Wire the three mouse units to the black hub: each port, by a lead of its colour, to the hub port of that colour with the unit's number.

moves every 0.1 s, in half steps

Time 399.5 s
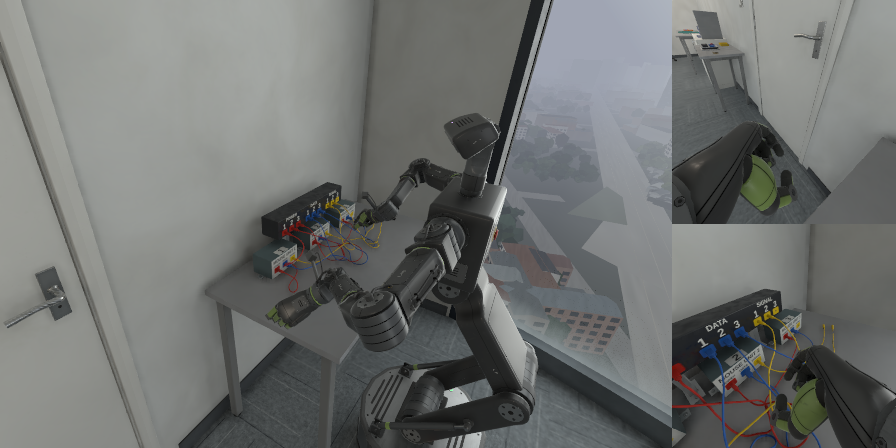C527 R526674582436576511516500599011t518528606i518566608m506543575r490541566l478539560e596617608 L468679443458578547574499567011t517471607i518434608m507457574r490459566l479461560e530613372

L495500464501506504500
L500498486
hold
hold
hold
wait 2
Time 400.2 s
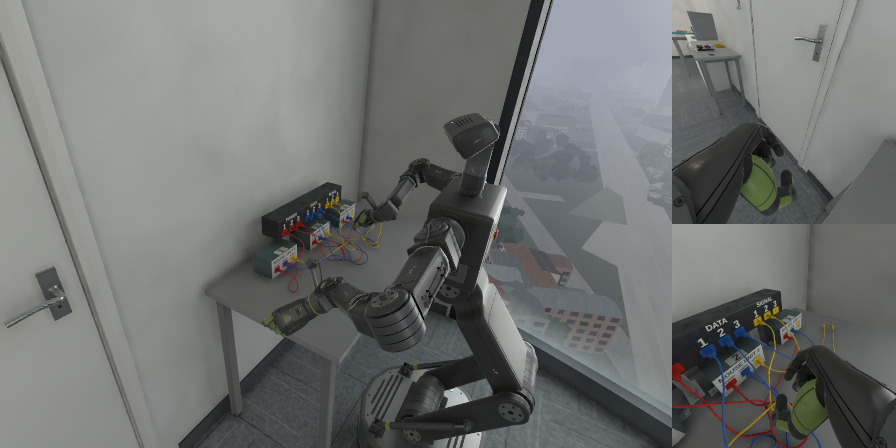C527 R526674582436576511516500599011t518528606i518566608m506543575r490541566l478539560e595617608 L467679438458577548576500565011t517471607i518434608m507457574r490459566l479461560e535610369

R505498503
hold
hold
hold
L502498502 B503497500
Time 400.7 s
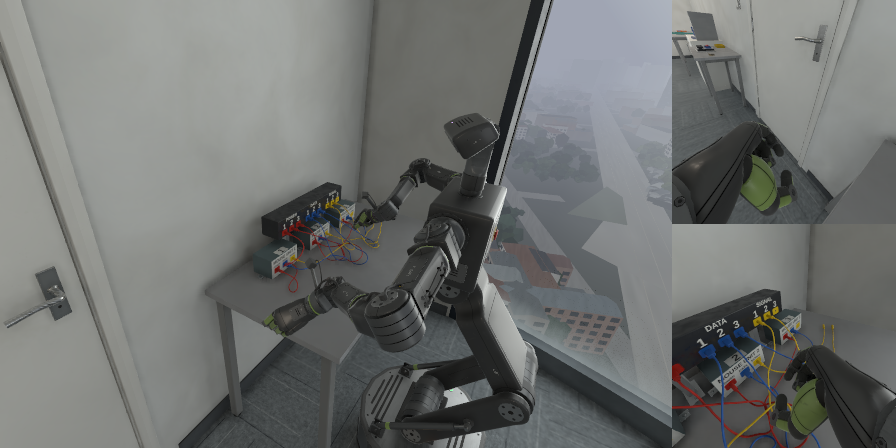C527 R526674583436576511516500599011t518528606i518566608m506543575r490541566l478539560e596617609 L467679438458577548576500565011t517471607i518434608m507457574r490459566l479461560e535610369

B512488500
B523476500
B531468500
B533465500
L499498506500500500500 B529469500
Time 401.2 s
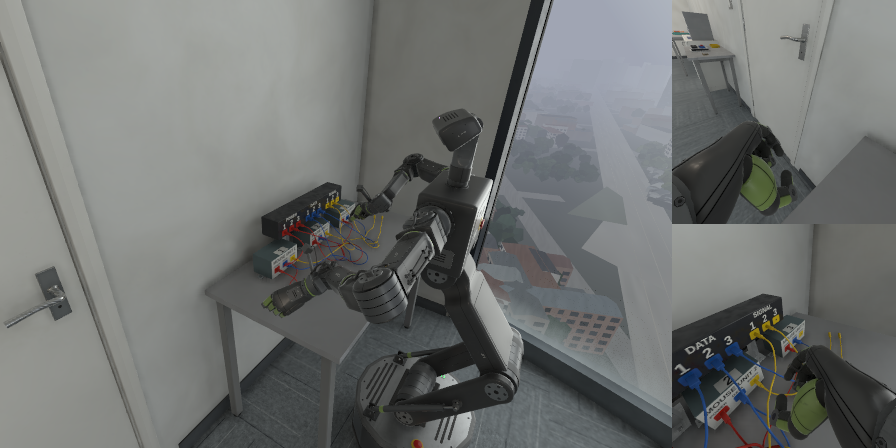C527 R521675604436576511517500599011t518528606i518566608m506543575r490541566l478539560e592617626 L462679459458577548576501565011t517471607i518434608m507457574r490459566l479461560e530611387

B520479500
B508492500
hold
hold
hold
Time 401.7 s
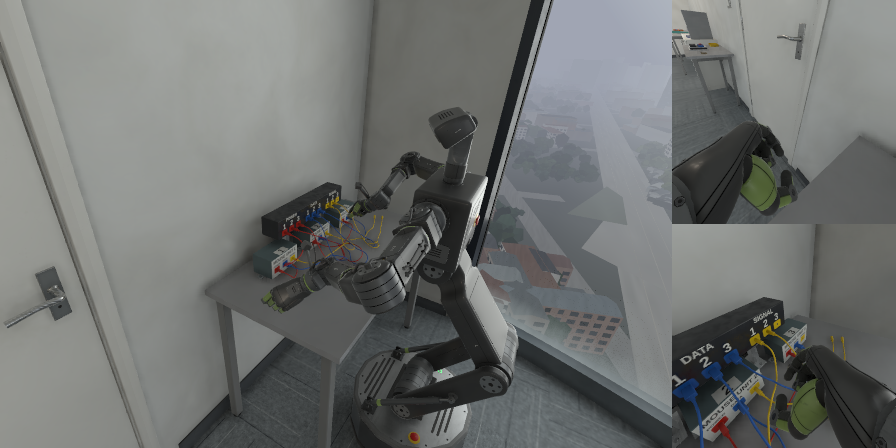C527 R520674606436576511516499599011t518528606i518566608m506543575r490541566l478539560e589617633 L462679461458577549576500565011t517471607i518434608m507457574r490459566l479461560e529610393

hold
hold
hold
hold
hold
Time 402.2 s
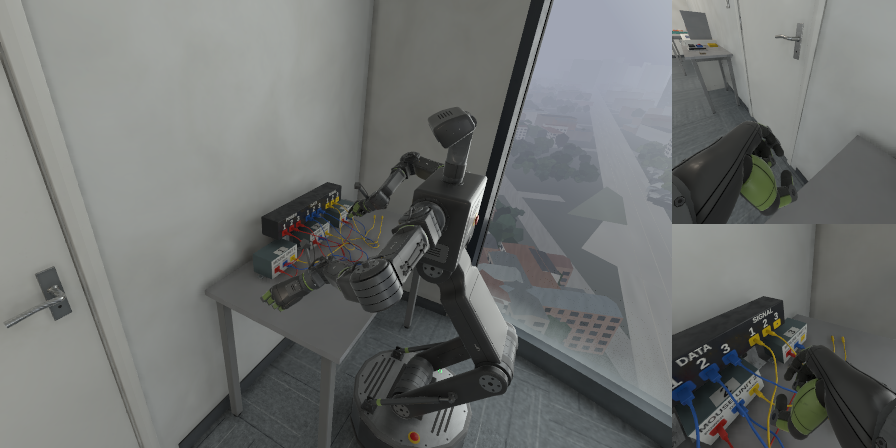C527 R520674607436576511516500599011t518528606i518566608m506543575r490541566l478539560e590617633 L461679463458577548576500565011t517471607i518434608m507457574r490459566l479461560e528610394

hold
R505498507500504500500
R511500519500510498500e498486500
R521500535499518496500e500476500
R527498547497526496500
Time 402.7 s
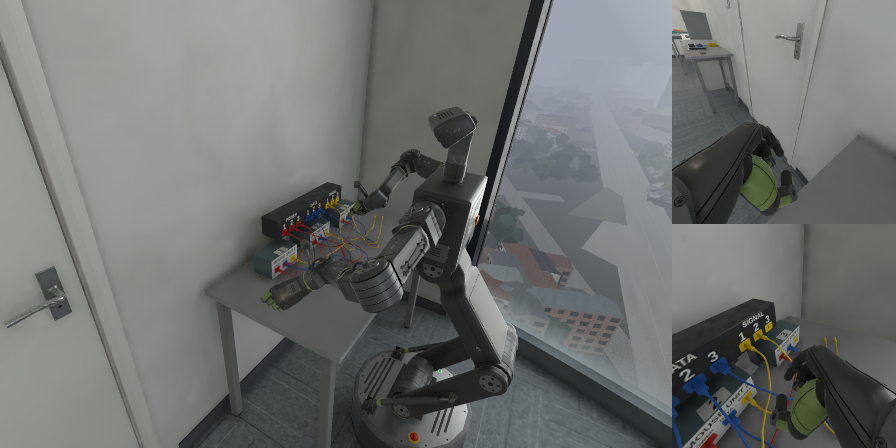C527 R522675613439578517526500597011t518528606i518566608m506543575r490541566l478539560e590614633 L461679462458577548576500565011t517471607i518434608m507457574r490459566l479461560e528610394

R534498556497532494500
R537498562497536494500e515486506
R535498562497536494500e512478502
R535498564497536494500e512484502
R535498564495536495500
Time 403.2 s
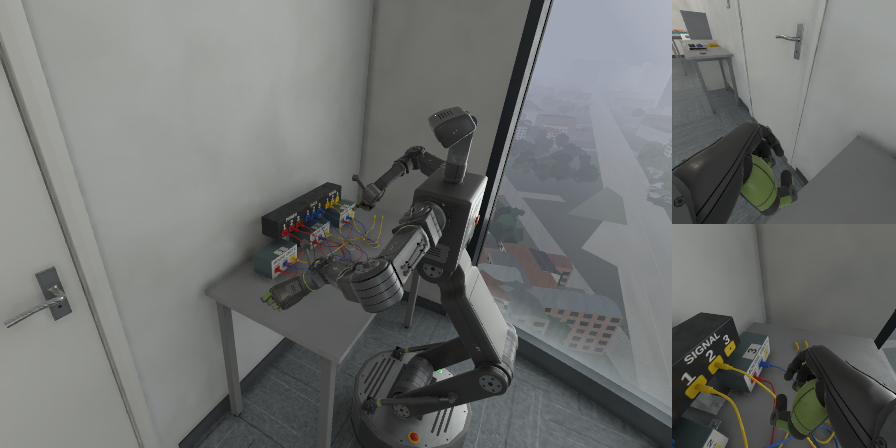C527 R531675630452581533556500583011t518528606i518566608m506543575r490541566l478539560e595611635 L461679462458577548576500565011t517471607i518434608m507457574r490459566l479461560e528610394

R535498564495536495500
R535498562495536495500
R535498562495536495500
R533498564495536495500
R533498564495536497500
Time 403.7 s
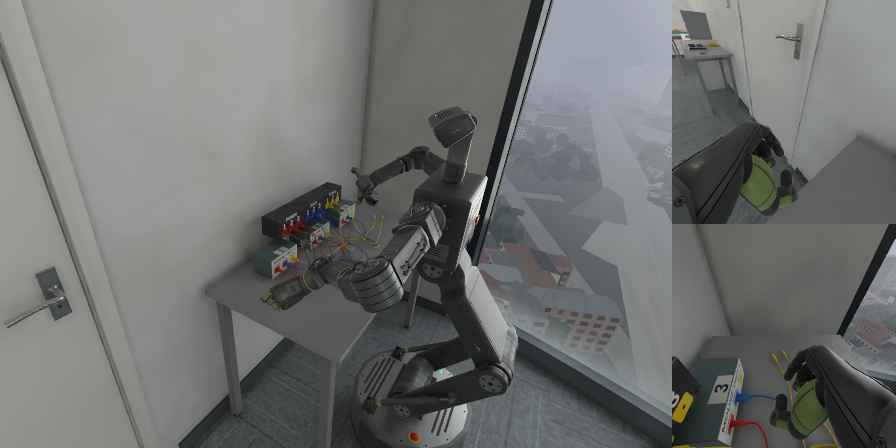C527 R539675647467585542579500562011t518528606i518566608m506543575r490541566l478539560e600611636 L461679462458577548576500565011t517471607i518434608m507457574r490459566l479461560e528610394

R535498564495536497500
R535498564494536497500
R533498564494534497500
R535498564494534499500
R535498564494536499500
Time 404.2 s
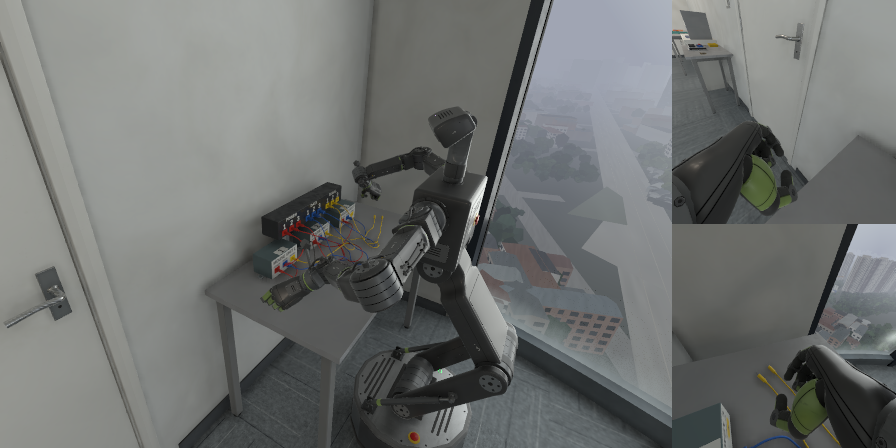C527 R549675667486589544596501529011t518528606i518566608m506543575r490541566l478539560e602612637 L461679463458577548576500565011t517471607i518434608m507457574r490459566l479461560e528610394

R535498564494536499500
R533500564494536499500
R533504562494534501500
R528524555496528501500
R524546541498522500500
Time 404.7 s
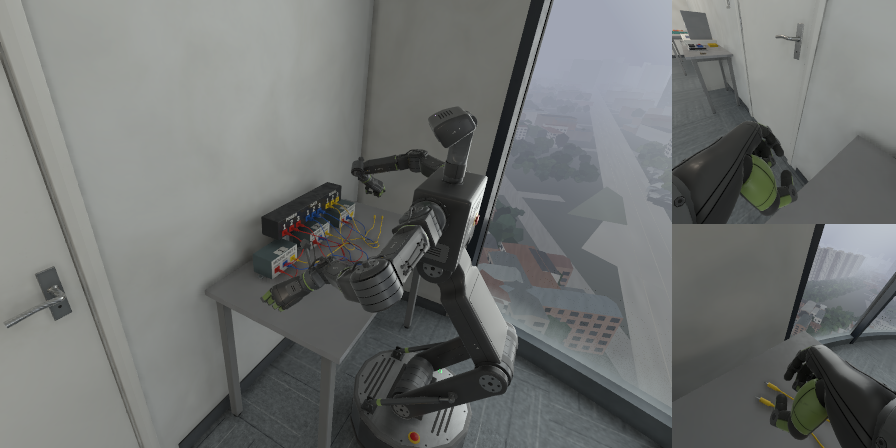C527 R557679683500591541600500498011t518528606i518566608m506543575r490541566l478539560e598615636 L461679463458577548576500565011t517471607i518434608m507457574r490459566l479461560e528610394

R513562522500512500500
R505568507500504500500
R502570500
R502568498
R502564498
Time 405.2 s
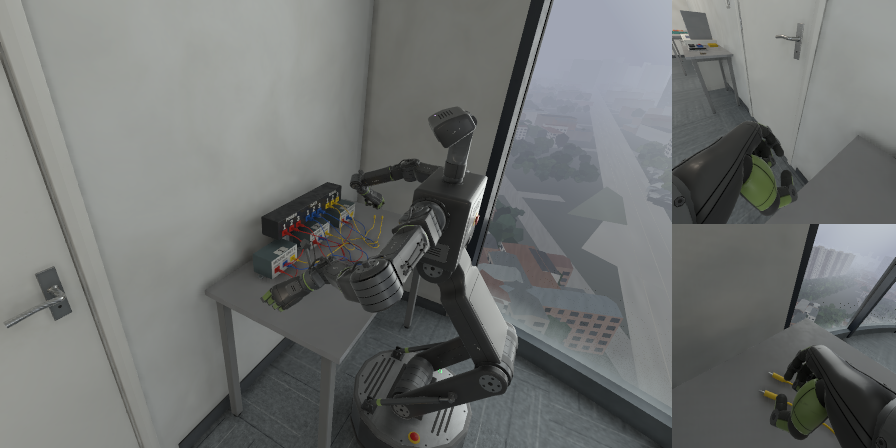C527 R558698685502591541600500494011t518528606i518566608m506543575r490541566l478539560e591625633 L461679463458577548576500565011t517471607i518434608m507457574r490459566l479461560e528610394

R502558500
R502542500
R502524500
R502508498
hold
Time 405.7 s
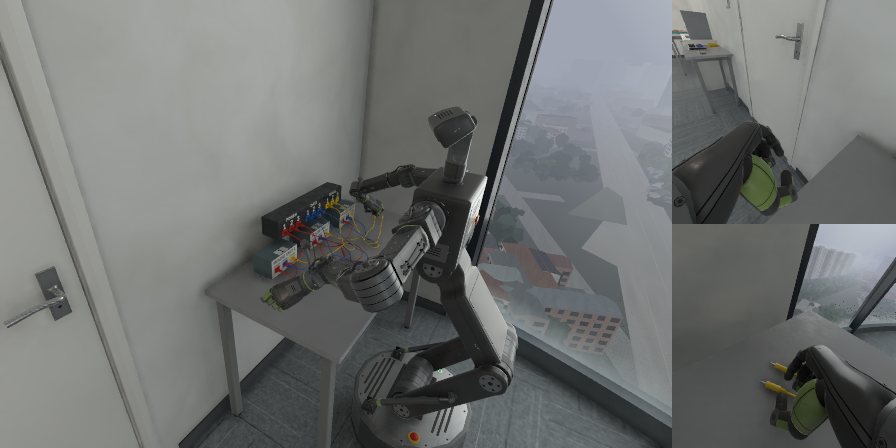C527 R558707685502591541600500494011t518528606i518566608m506543575r490541566l478539560e588631630 L461679463458577548576500565011t517471607i518434608m507457574r490459566l479461560e528610394

R502498500
hold
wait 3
R507504505t500502500i500498500m500500499l500500499
R512512511t500505498i500495498m500500498r500500499l500500498
R516524516t500502499i500498499m500500499r500499500l500500499
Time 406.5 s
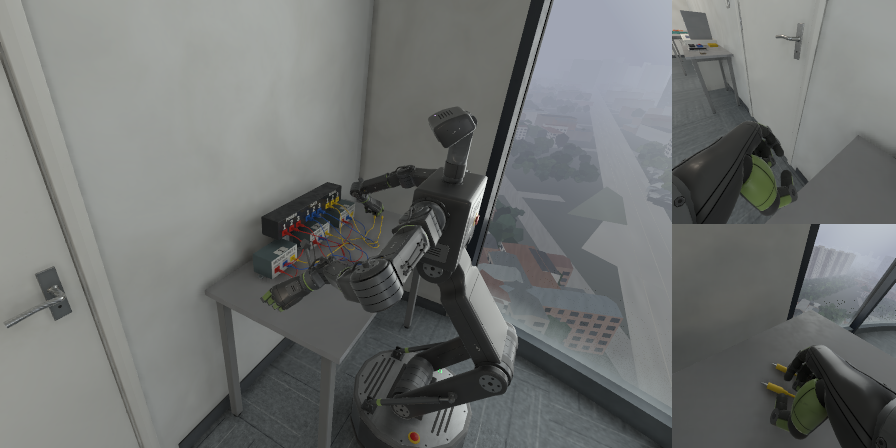C527 R559708686502591541600500494008t518530606i518564607m506543574r490541565l478539559e588632629 L461679463458577548576500565011t517471607i518434608m507457574r490459566l479461560e528610394

R519534520500498500500t501505498i501495498m500500498r500500498l501500498
R514536514t500498501i500502501m500500501r500500501l501500501
R507528507
R502520500
R502512498
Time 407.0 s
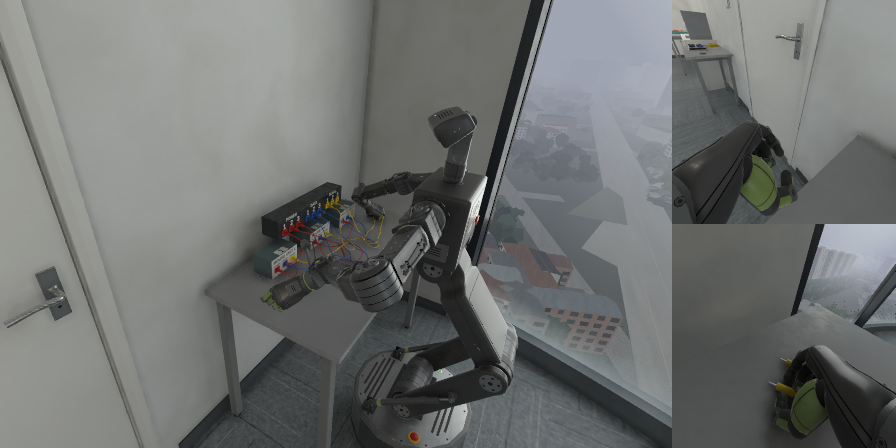C527 R561717689502591541600500495008t518530605i518564607m506543574r490540566l479539560e584639625 L461679463458577548576500565011t517471607i518434608m507457574r490459566l479461560e528610394

hold
Rt499499501i499500501
hold
Rt499499502
Rt500504501i500496501
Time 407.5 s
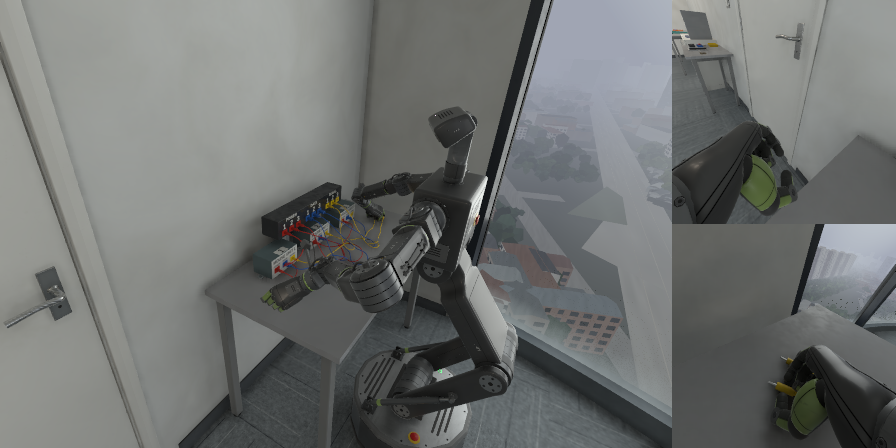C527 R561716689502591541600500495008t518530606i518564607m506543574r490540566l479539560e583639624 L461679462458577548576500565011t517471607i518434608m507457574r490459566l479461560e528610394

hold
R502504500i501495500
Rt499503500i500495500
Ri500495500
Ri500496500
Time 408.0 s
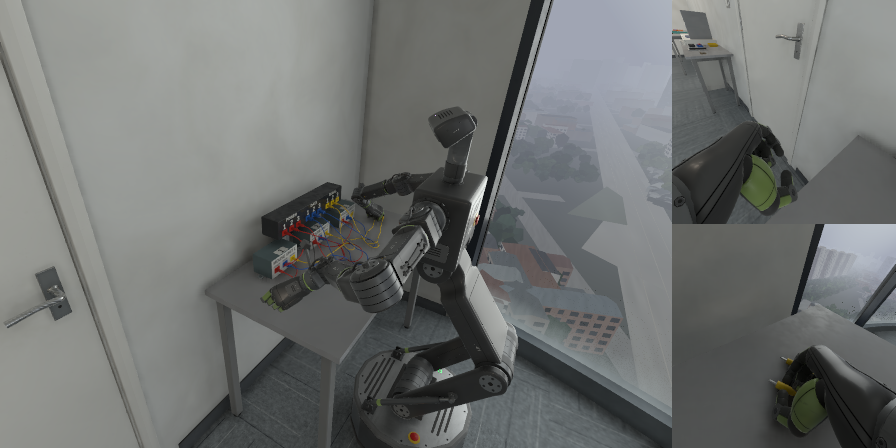C527 R561716689502591541600500495001t518535606i518558608m507543574r490540566l479539560e583639625 L461679462458577549576500565011t517471607i518434608m507457574r490459566l479461560e528610394

Rt499499500i500499500
R502500500t500503498i501497498m500500498r500500498l500500498
R502492500t500506496i501494496m500500497r500500497l500500497
R502474500504500499500m500500497l501500497
R504452499508500499500t501505498i501495498m500500497r500500497l501501497
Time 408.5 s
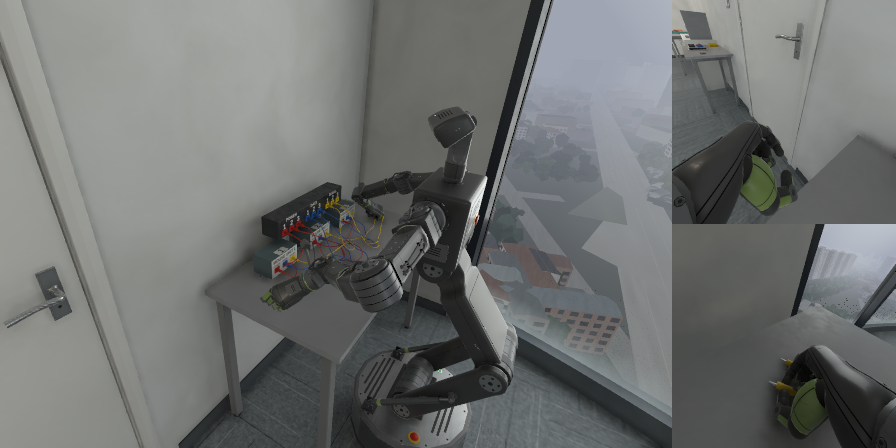C527 R561714690502591542600500495000t518535605i519556607m507543571r490540563l479539557e585637627 L461679463458577548576500565011t517471607i518434608m507457574r490459566l479461560e528610394

R504428497514500498500t500502500i500497500m500500497r500500497
R502408498520500499500m500500497l500500498
R502400498524500499500t500503499m500500497r500500497l500500498
R501404496526498498500t501504498i501496497m500500497l500500498
R497414492522488501500t501505498i501495497m500500497r500501497l500501498
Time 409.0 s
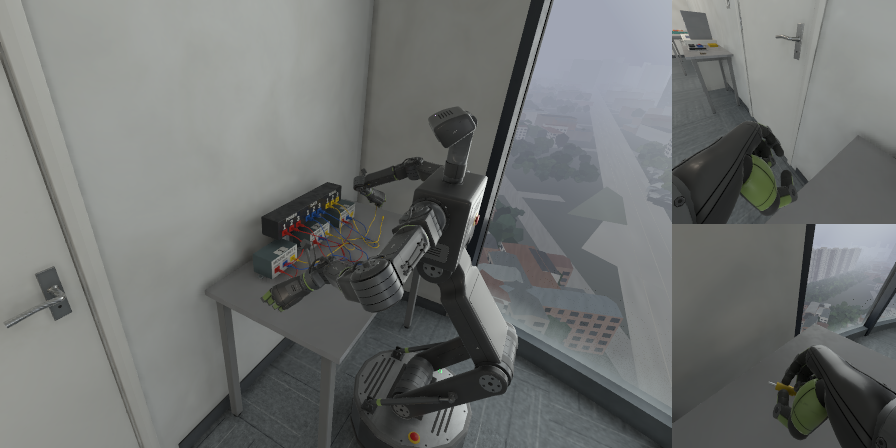C527 R562691689502581558600501496000t518535606i519556608m507543567r490540559l479540554e597622635 L461679463458577548576500565011t517471607i518434608m507457574r490459566l479461560e528610394

R496426488517478504500t501506497i501494496m500500497l500501498e547450516
R496448484511472505500t501505498i501495498
R493468481505468507500t501504498i501496498m500501498r499501498l500501499
R491484481499466508500t500503499i500498499
R491492481497466506500m500501500r499502499
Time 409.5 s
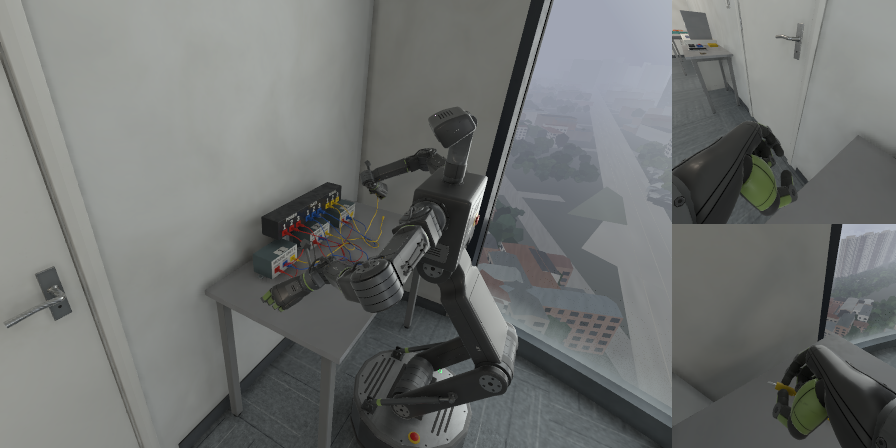C527 R559678685480575563597506523000t518535606i519556607m507544563r490542557l478541552e611613638 L461679463458577548576500565011t517471607i518434608m507457574r490459566l479461560e528610394

R494496483497466505500r500501500
R494500483495466505500t501504499i501496499
R492504483493466505500
R492506483493466505500
R492506483492466503500
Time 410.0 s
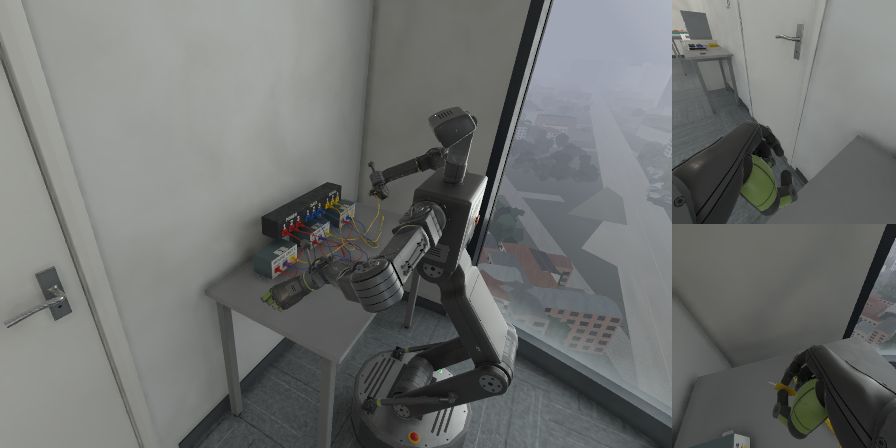C527 R556679680459577549584512552000t518535606i519556608m507545564r490542557l478541551e623612639 L461679463458577548576500565011t517471607i518434608m507457574r490459566l479461560e528610394

R490508483490466503500
R488512484490466503500
R486518484490466501500
R484524486490466499500
R480532489488466498500
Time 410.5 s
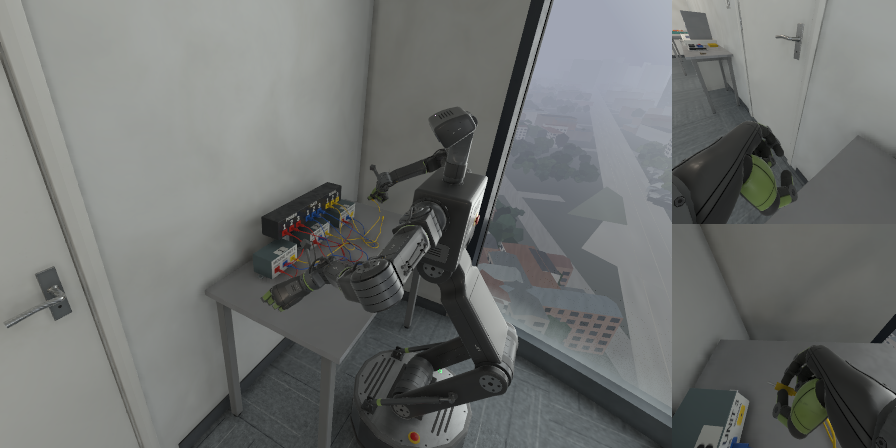C527 R551683675446580526563519575000t518535606i519556608m507545564r490542557l478541551e630612638 L461679463458577548576500565011t517471607i518434608m507457574r490459566l479461560e528610394

R473548492487468494500
R467566494487470492500i501496497
R466576501488480489500e442514506
R468578504490490487500t501505498i500495497e428518504
R472564504494496489500t501506497i500494497m500500499e436520501
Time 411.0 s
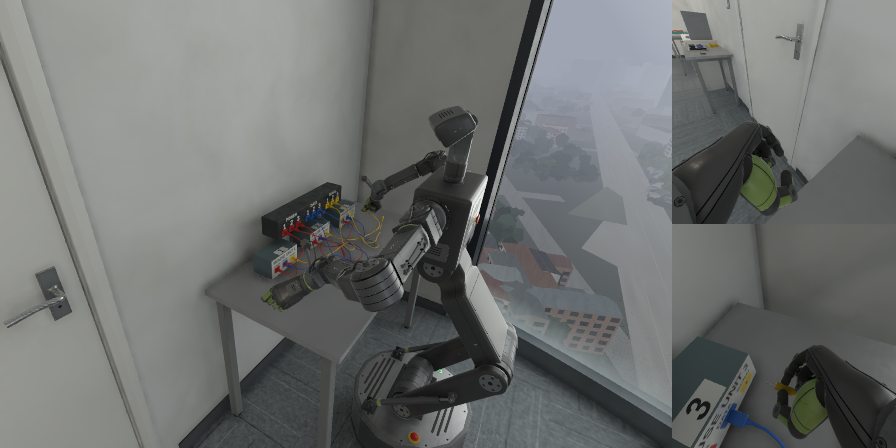C527 R543702673450586505547523585000t518535606i519556608m507545564r490542557l478541551e619616639 L461679463458577548576501565011t517471607i518434608m507457574r490459566l479461560e528610394

R482546502497498492500t501507497e451516499
R490526501497500496500t501506497r500501499e469510498
R496514503498500498500t501505498i501495498e484508498
R500508500t501503498i501496498
Rm500500501r500500501
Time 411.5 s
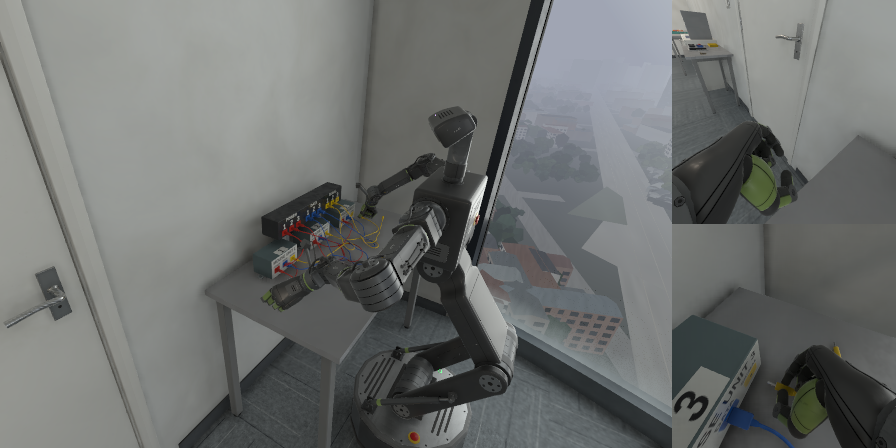C527 R540710674454589502547523585000t518535606i519556608m507545563r490543556l478541551e611619638 L461679463458577548576500565011t517471607i518434608m507457574r490459566l479461560e528610394

hold
hold
hold
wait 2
R497498505
R491498507
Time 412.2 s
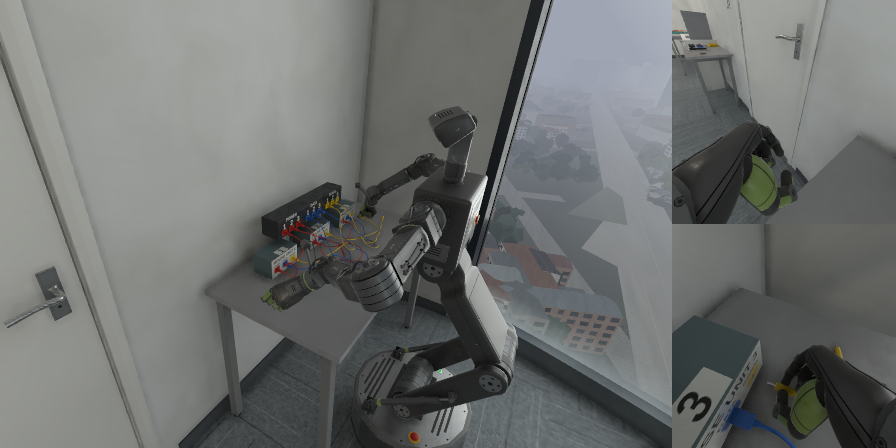C527 R539710674454589502547523585000t518535606i519555608m507545564r490543557l478541551e611619638 L461679463458577548576500565011t517471607i518434608m507457574r490459566l479461560e528610394

R485498510500502500500
R482496515
R482496513
R485498510
R489498508
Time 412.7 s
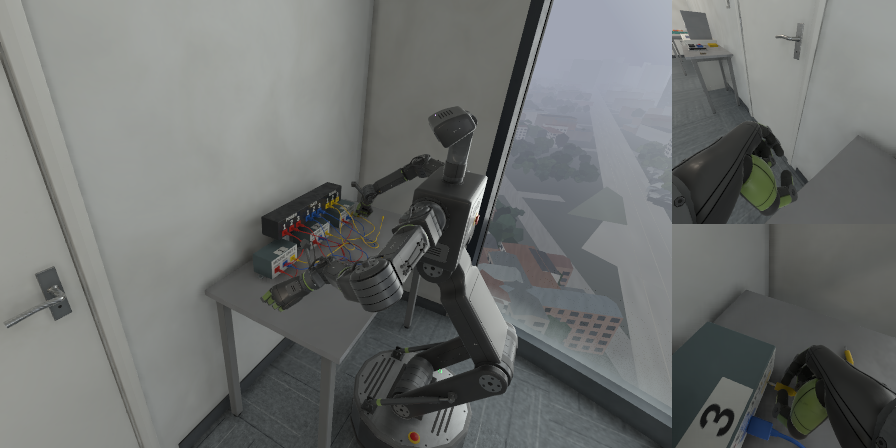C527 R534710677454589502548523585000t518535606i519555608m507545564r490543557l478541551e606621637 L461679463458577548576500565011t517471607i518434608m507457574r490459566l479461560e528610394

R493496505
R496496503
R498496502
R498496500t501505499
Rt501506498
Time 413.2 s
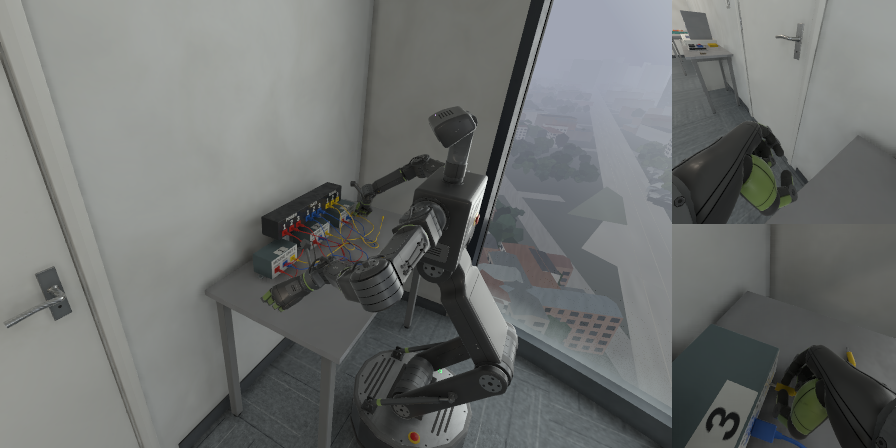C527 R533710678454589503548523585000t518535606i519555608m507545564r490543557l478541551e605621637 L461679463458577548576500565011t517471607i518434608m507457574r490459566l479461560e528610394

Ri501495497r500500499
Rt502507497i501494496m500500499
Rt502510495i501491494
Rt503518490i503484489m500500501r500500501l500500501
Rt504524484i505478483m500500501
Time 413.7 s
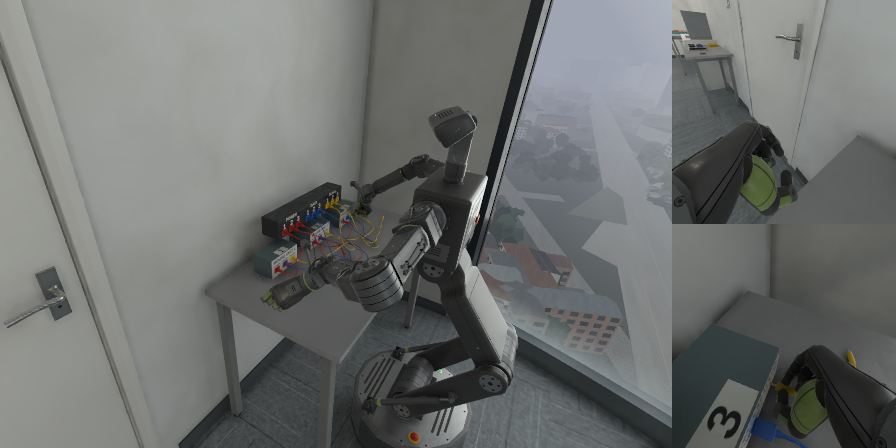C527 R533710678454589503548523585000t518536606i519556608m507544564r490543557l478541552e604621637 L461679463458577548576500565011t517471607i518434608m507457574r490459566l479461560e528610394

R498498502500502500500r499500500l501500500
R494496503t504525483i506477482m500500499l500500499
R490494503500502500500r500500498
R487494506500502500500
R485494508
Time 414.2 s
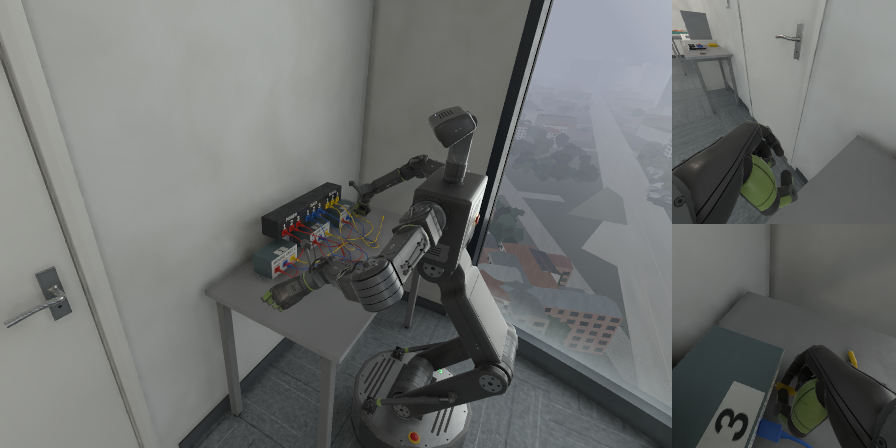C527 R531709678454589503550523584000t517537606i518556609m507544563r490543556l478541551e603621636 L461679463458577548576500565011t517471607i518434608m507457574r490459566l479461560e528610394

R481492509
R481494509
R485494506
hold
R487494506
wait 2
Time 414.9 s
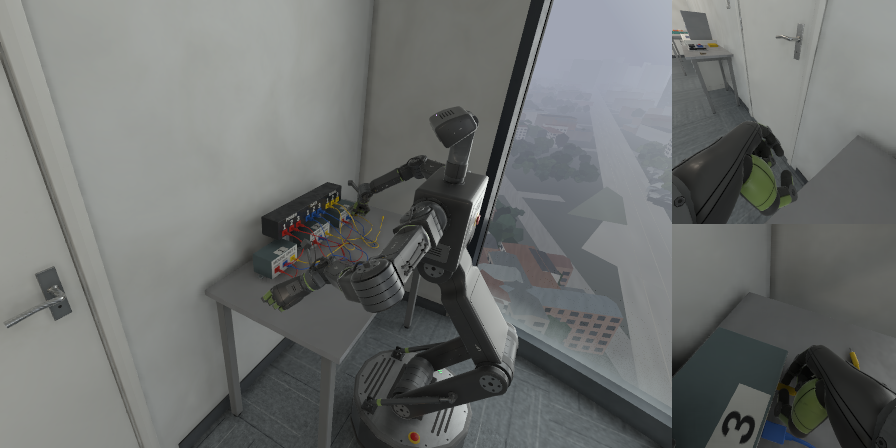C527 R530709679455589503550522584000t517537606i518556609m507544563r490543556l478541551e601622636 L462679462458577549576501565011t517471607i518434608m507457574r490459566l479461560e528610394

R494496503t503513492i503486491
R502498500t500499500i500499500
R502498498t500498500i500502500
R502498498t500495501i500504500
R505500495t500492500i499509499m500499503r500499502l500500501
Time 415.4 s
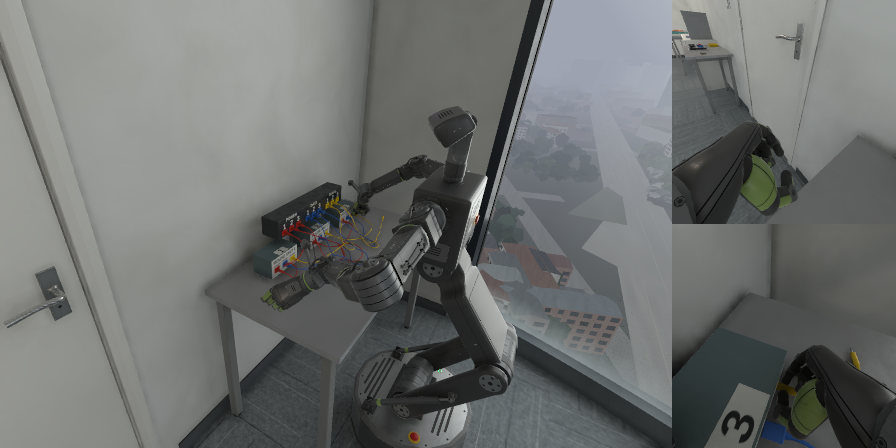C527 R530709679454589503550523584003t517533607i518559609m507544563r490543556l478541551e602621636 L461679463458577548576500565011t517471607i518434608m507457574r490459566l479461560e528610394

R511500492t500492500i499509499m500500506r500497503l501497503
R521500489500498500500t500497499i499505499m500498507r500498506l501498505
R524500487500496500500t501501500i500501500m500500506r500499504l501499503
R523500489i500498500m499500505l501500502
R517500492500498500500r500501504l500500502
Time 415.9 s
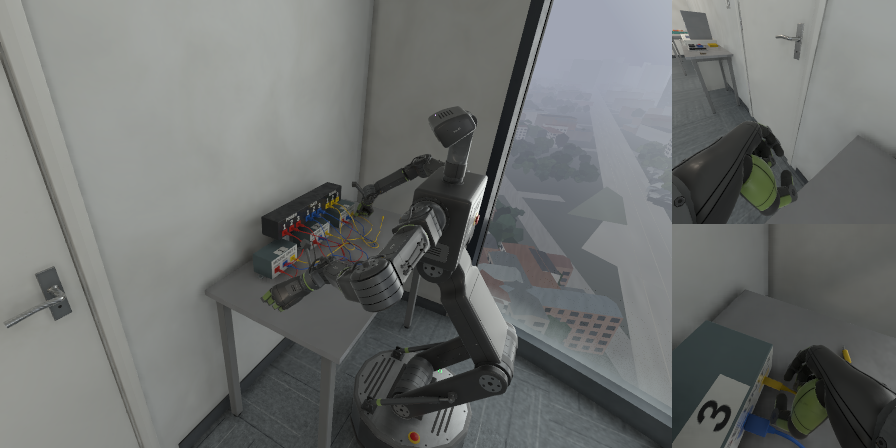C527 R535710676454589502548523585010t518529606i518565608m506543572r490541561l479539555e607620637 L461679463458577548576500565011t517471607i518434608m507457574r490459566l479461560e528610394

Ri500499500m500500503
Rl500500502
Rr500500502l501500502
Rr500499501
Rl500500502
Rl500500501
hold
R502498498
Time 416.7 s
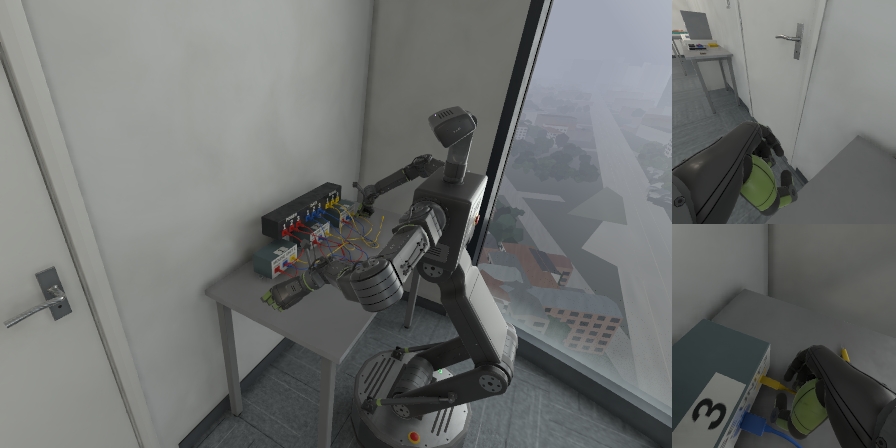C527 R536710676454589502548523585009t518530607i518564608m507543574r490540566l479539559e608620637 L461679463458577548576500565011t517471607i518434608m507457574r490459566l479461560e528610394

hold
hold
R504490499t499497500i499503500
R504480497
R499470490502500500500i500502500
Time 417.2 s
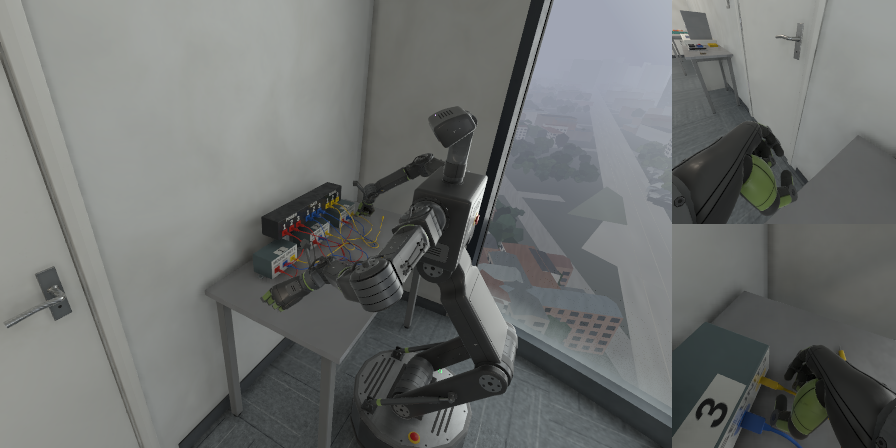C527 R536707675454589502548522585013t517528606i517567608m507543574r490540566l479539559e609619638 L461679463458577548576500565011t517471607i518434608m507457574r490459566l479461560e528610394

R493468479504500497500t500499500
R481478464506500497500
R473492453507498495500
R474506457507498495500e461498495
R481516468e463504495
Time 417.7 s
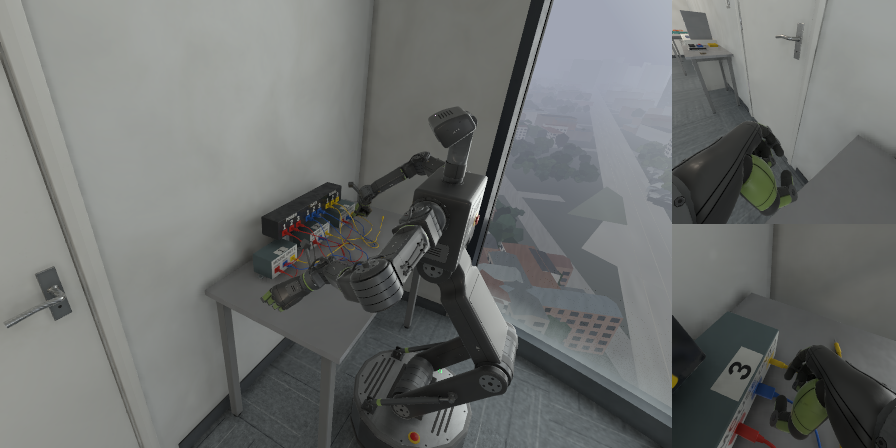C527 R531705665457590507548516586013t517527606i517567608m507543574r490540566l479539559e604618637 L461679463458577548576500565011t517471607i518434608m507457574r490459566l479461560e528610394

R490522483502500500500e475514495
R497524494
R500518500500500500500
R502512502
hold
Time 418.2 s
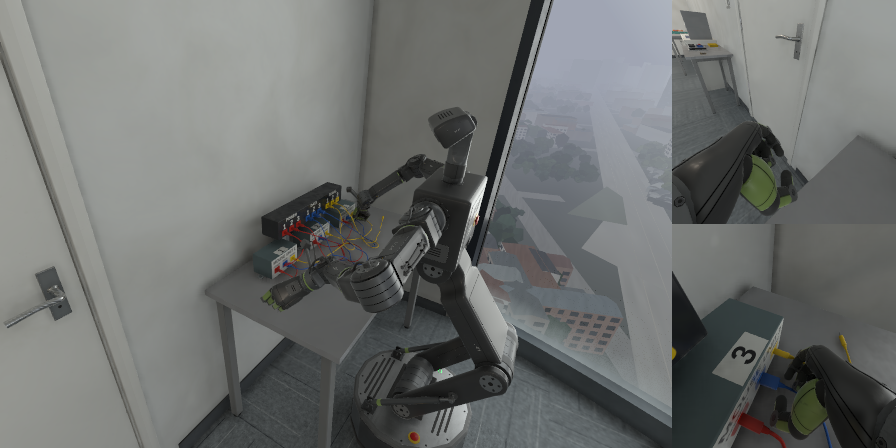C527 R530710664457590508548515586013t517527606i517567608m507543574r490540566l479539559e600621636 L461679463458577548576500565011t517471607i518434608m507457574r490459566l479461560e528610394

hold
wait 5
R500500500t500505500i500495500
R498502502
Ri500495500
Ri501495500
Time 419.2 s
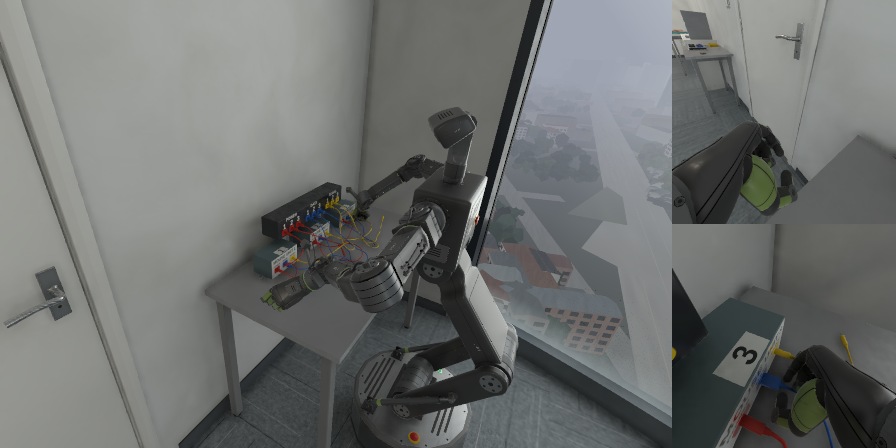C527 R529711665457590508548515586006t517531607i518562608m507543574r490540566l479539559e600621636 L461679463458577548576500565011t517471607i518434608m507457574r490459566l479461560e528610394

Rt500501500i501495500
Rt500498500i501495500
Rt500496500i500495500
Ri500495500
R500496500i500495500
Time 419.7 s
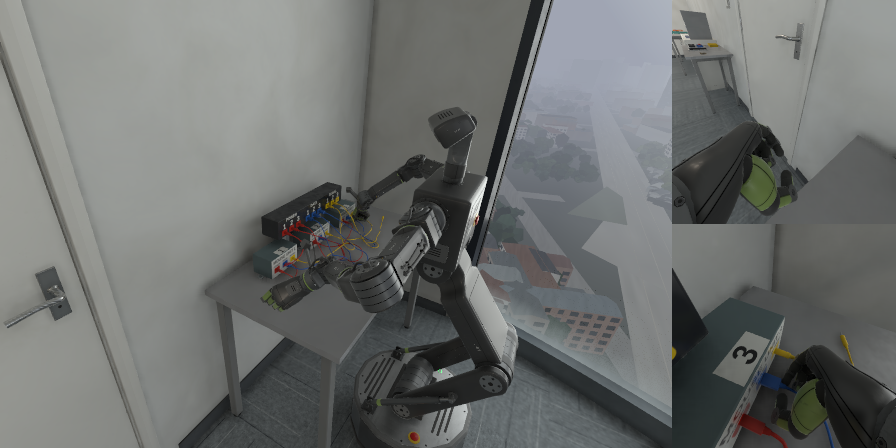C527 R529711665457590508548515586005t517529606i519555609m507543574r490540566l479539559e600621636 L461679463458577548576500565011t517471607i518434608m507457574r490459566l479461560e528610394

Rt501503499i501498498
R498494498t501509497i501494496m500500498r500500498l500500498
R494492499t501515494i502489492m500500497r500500497l501500497
R490490499t502516492i503487490m500500497
R486490502t502515493i503486491m500500497r500500497l501501497
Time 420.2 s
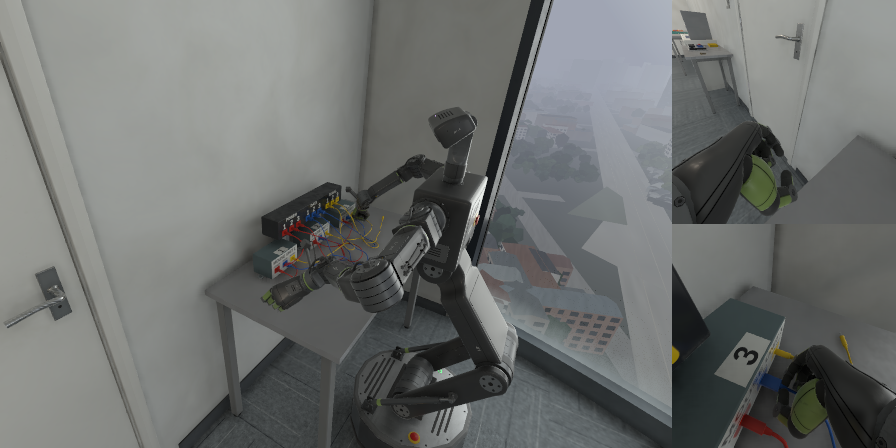C527 R529710665458590508549515586000t518536604i520552606m507543572r490540563l479539557e599621636 L461679463458577548576500565011t517471607i518434608m507457574r490459566l479461560e528610394

R480488505i502485491m500500497r500500497
R477486505i503485491m500500497l500500498
R475484508t502514493m500500497r500500497l500500498
R473482508i503484489m500500497l500500498
R473486508m500500497r500501497l500501498
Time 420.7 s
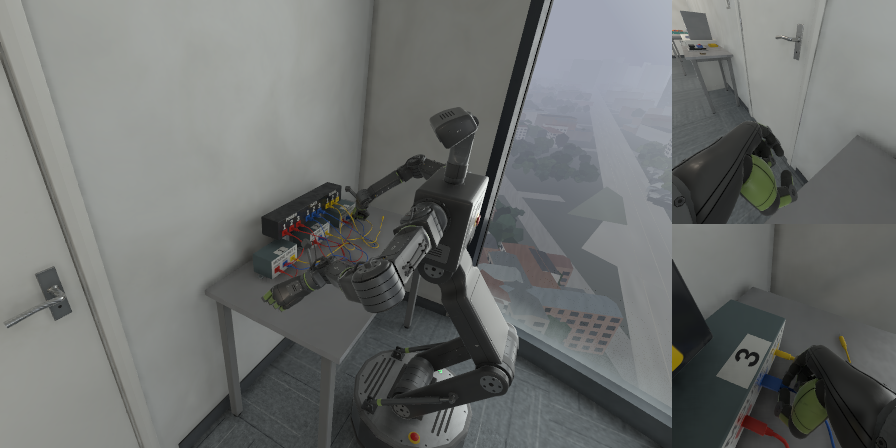C527 R529710665459591508549515586000t517538605i519553608m507543567r490540559l479540553e598621635 L462679463458577549576501565011t517471607i518434608m507457574r490459566l479461560e528610394

R473490508
R473490508t503514492i504483489m500500497l500501499
R473490508m500501498r499501499l500501499
hold
R473488508
Rm500501499r500501499
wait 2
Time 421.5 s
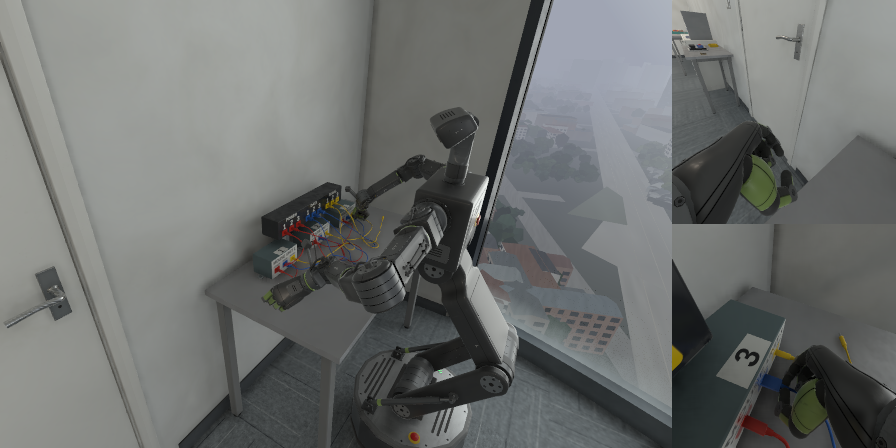C527 R529710665458591508549515586000t517538605i519553607m507545563r490542556l478541551e598621635 L462679462458577549576501565011t517471607i518434608m507457574r490459566l479461560e528610394

R486492502t503512493i503486491m500500501
R500496500t502504499i501496496m500500502r500498502l500500502
R502498500t501495502i499508500m500499506r500498507l500499503
R500498498t500491501i498513500m500499506r500498509l501498507
R504494497t500489502i498513501
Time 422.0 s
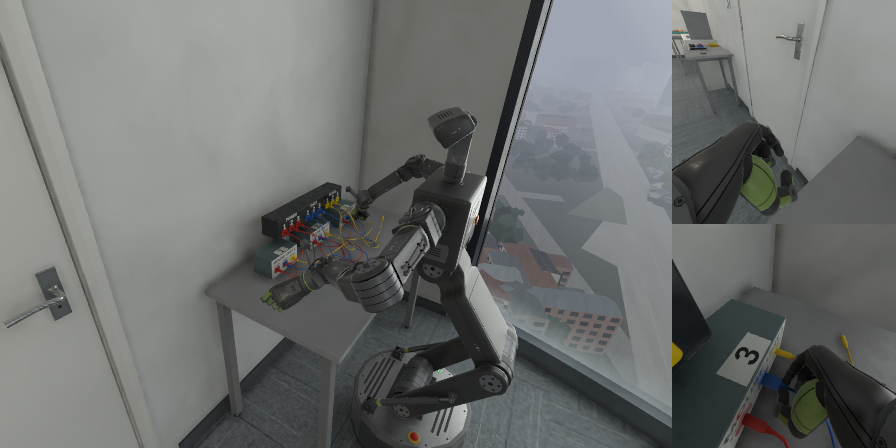C527 R529710664457590508548515586002t517534606i518559607m507544568r490540562l478540555e600621636 L461679462458577548576500565011t517471607i518434608m507457574r490459566l479461560e529610394

R513492492t500490501i499510500r500501503
R528484484500502498500t500497501i500502500m499500505r500500501l500500502
R539472478t500501500
R549450473502502498500
R554432468504502497500i500499500
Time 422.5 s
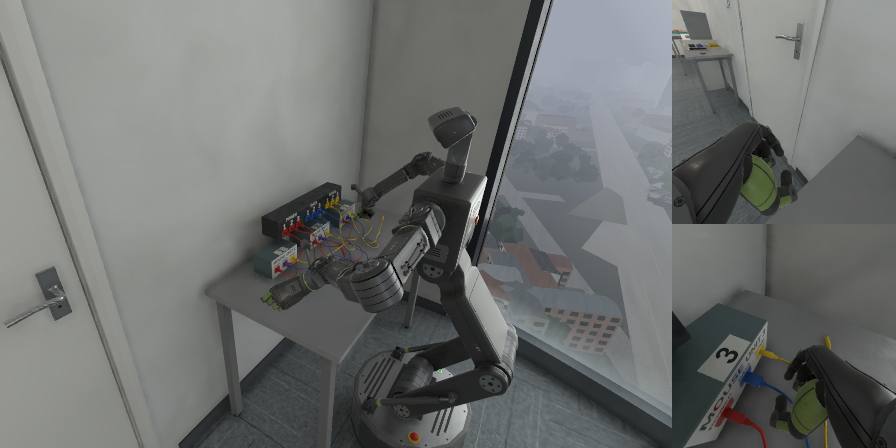C527 R537704660459591509549514586013t517528607i518566608m506544574r490540566l479539559e609617638 L461679463458577548576500565011t517471607i518434608m507457574r490459566l479461560e528610394

R552420467506500497500
R552418469506500497500
R555416472504504497500e562468495
R556420478503510495500
R548438493503520495500
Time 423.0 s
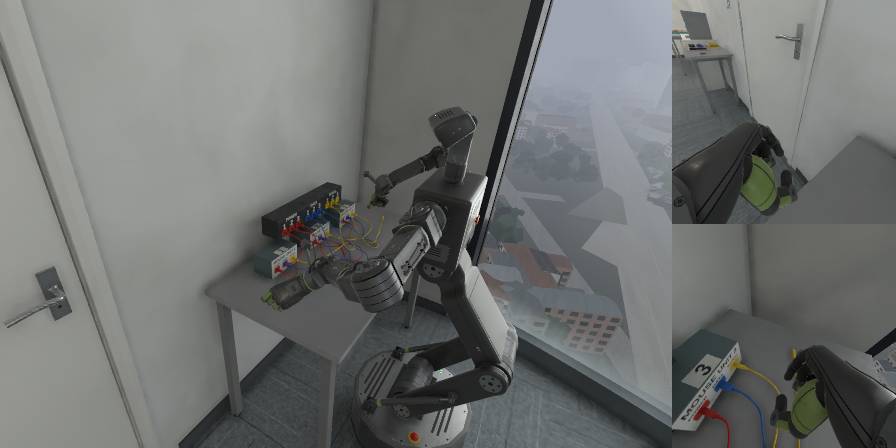C527 R552682653461591515553509584012t517528607i518566608m506544574r490540566l479539559e626609638 L461679463458577548576500565011t517471607i518434608m507457574r490459566l479461560e528610394

R538458511504530497500
R527476522502536498500
R522488527502536498500
R518494530502536498500
R517496532502536498500
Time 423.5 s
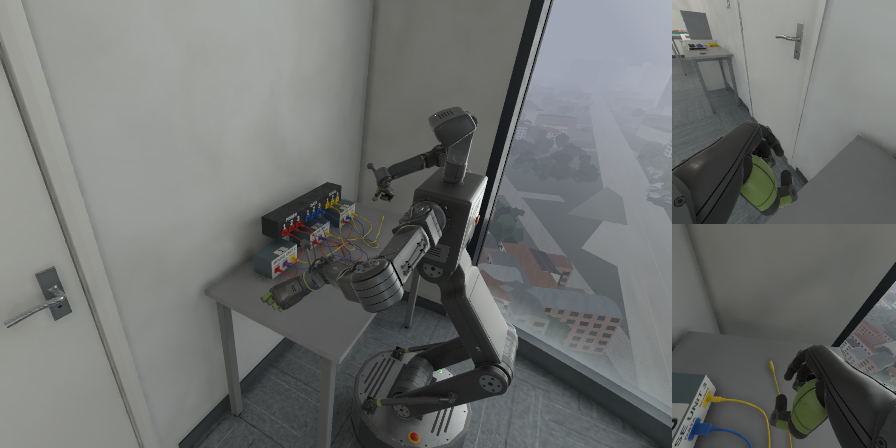C527 R560676660470591528577506564012t517528607i518566608m506544574r490540566l479539559e626608638 L461679463458577548576500565011t517471607i518434608m507457574r490459566l479461560e528610394

R515498532502536498500
R513498533502536498500
R512500531502534498500
R514500530502534498500
R515500532502536498500
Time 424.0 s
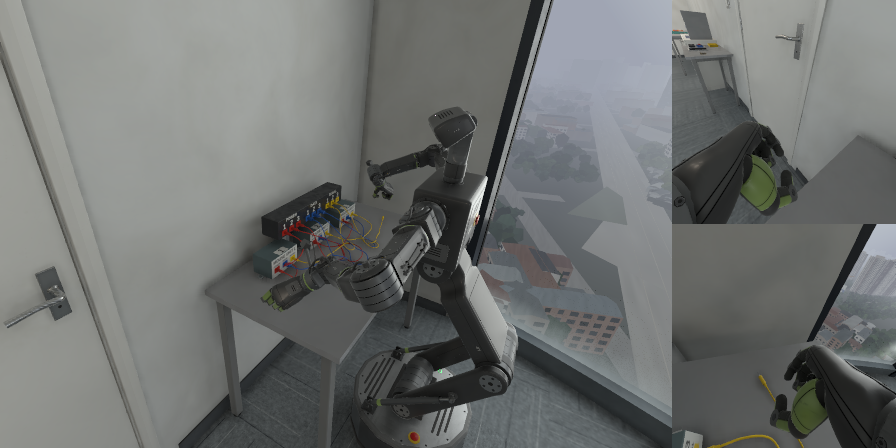C527 R564676669483591537594503535012t517528607i518566608m506544574r490540566l479539559e618608639 L461679463458577548576500565011t517471607i518434608m507457574r490459566l479461560e528610394

R513498535500536498500
R513500535500534498500
R513500533502534498500
R515502532502536498500e467500496
R515508532500536498500
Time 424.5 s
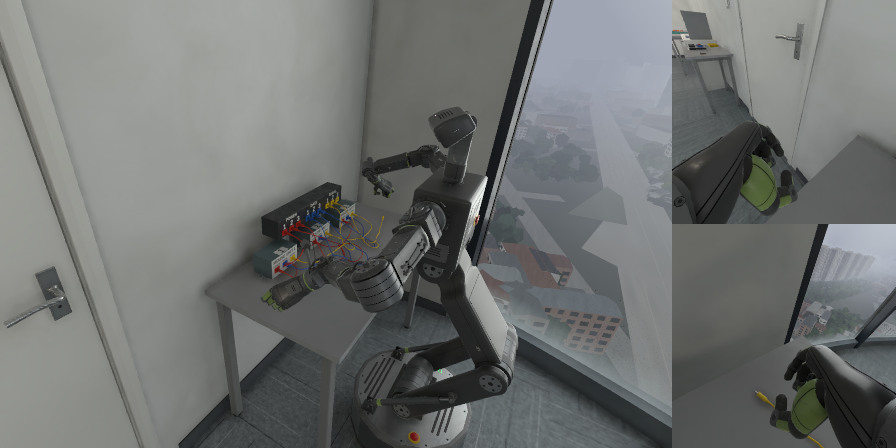C527 R567677679498591541600501502012t517528607i518566608m506544574r490540566l479539559e610609638 L461679463458577548576500565011t517471607i518434608m507457574r490459566l479461560e528610394

R512524531500532498500
R512542527500526498500
R506558515502516500500
R503566504
R504568499
